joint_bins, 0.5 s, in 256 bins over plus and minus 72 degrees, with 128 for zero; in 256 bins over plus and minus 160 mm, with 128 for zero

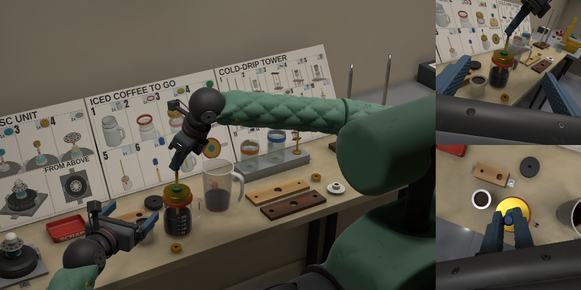R joints 82 30 -77 101 -112 80 39, 848 18 1016, 37 22 -90, 51 -86 0, 15. L joints 23 59 -28 125 -94 20 -21, 711 203 1012, 60 -80 -7, -80 -60 0, 100. Torso joints 633. Base. Camera -573 736 1979, 75 -44 -50, -51 -86 1

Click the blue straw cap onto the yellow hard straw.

126 128 127 128 126 126 128 0 128 128 128 128 128 128 128 233 128 128 128 128
